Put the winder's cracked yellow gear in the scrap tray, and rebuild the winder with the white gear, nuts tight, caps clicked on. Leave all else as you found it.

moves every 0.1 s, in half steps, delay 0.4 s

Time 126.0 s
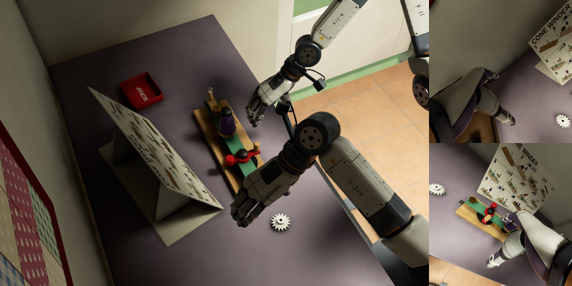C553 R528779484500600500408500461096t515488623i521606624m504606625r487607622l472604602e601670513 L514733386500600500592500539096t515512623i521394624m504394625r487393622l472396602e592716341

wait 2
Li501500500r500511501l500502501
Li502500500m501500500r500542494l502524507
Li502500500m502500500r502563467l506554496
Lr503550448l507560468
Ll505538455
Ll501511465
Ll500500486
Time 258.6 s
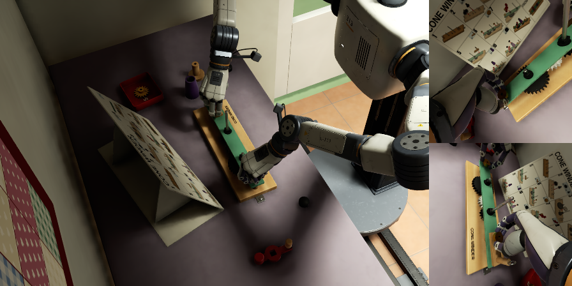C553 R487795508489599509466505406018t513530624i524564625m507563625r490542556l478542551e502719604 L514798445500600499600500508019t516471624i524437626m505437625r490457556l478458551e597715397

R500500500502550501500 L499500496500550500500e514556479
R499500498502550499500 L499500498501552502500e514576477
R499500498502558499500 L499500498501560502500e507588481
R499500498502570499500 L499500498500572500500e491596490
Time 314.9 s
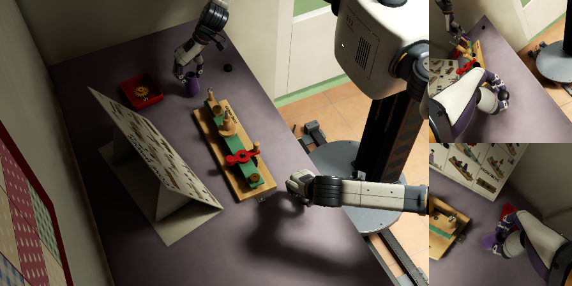C553 R465795542500600500408500461031t515522624i524568625m506568625r490541557l478541551e514725629 L548807432500600500539500408023t515474624i524438626m506436625r490458557l478459551e631740389

R524406455e492454473 L436426503m499512495e444476500
R531412438e485448458 L436438503e440474502
R539420428e482446447 L449454503
R545432421e479450437 L471476502
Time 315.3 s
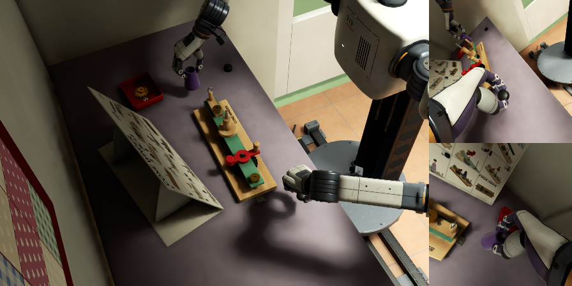C553 R467783540500600500408500461030t515523624i524568625m506568625r490543556l478541551e514721628 L543798432500600500539500408022t515473624i525438626m506436625r490457556l478458551e627738389

R549438414e480448427
R550448410e481450418
R549454408e485454415
R553464405e486458406
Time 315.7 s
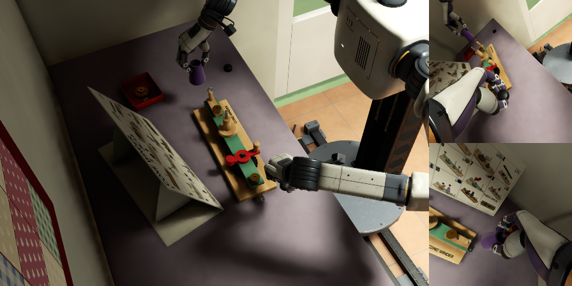C553 R476765523500600500408500461030t515523624i524568625m506568625r490543556l478541551e511710618 L532787433500600500539500408022t515473624i525438626m506436625r490457556l478458551e617734389

R553476405e489464403
R550494412e492474406
R545514421e495486414
R529534450 Li497515494
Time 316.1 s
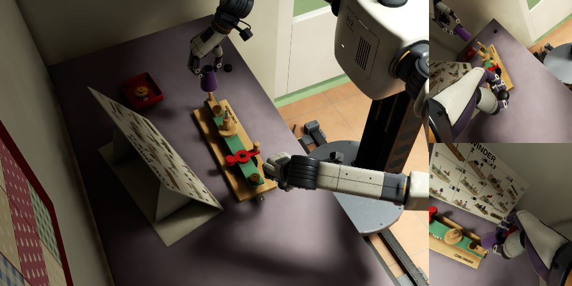C553 R485757506500600500408500461030t515523624i524568625m506568625r490543556l478541551e507700600 L533787433500600500539500408022t515473624i525438626m506436625r490457556l478458551e617734389

R512550478
R503562495 L498498501
R500566500
R500568500e486526490
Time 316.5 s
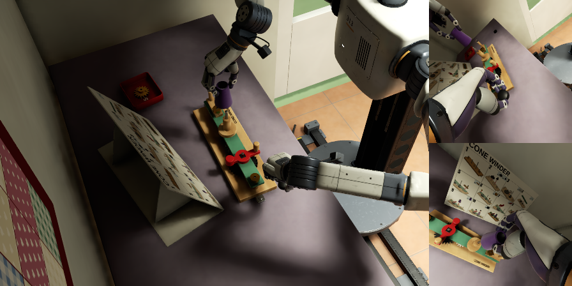C553 R494760490500600500408500461030t515523624i524568625m506568625r490543556l478541551e506697582 L533788433500600500539500408022t515474624i525438625m506436625r490457556l478458551e617734389

R500566500e488524489
R500552500
R500538500
R501530502
